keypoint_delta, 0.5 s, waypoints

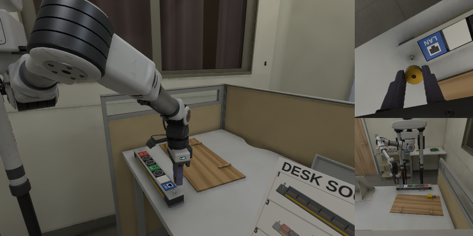R -2 385 562, -1 100 0, -26 0 96, 26. Base. Camera 480, 0 29 96, 100 1 0

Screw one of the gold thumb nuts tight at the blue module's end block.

R492509498498500507502500491 B500500500
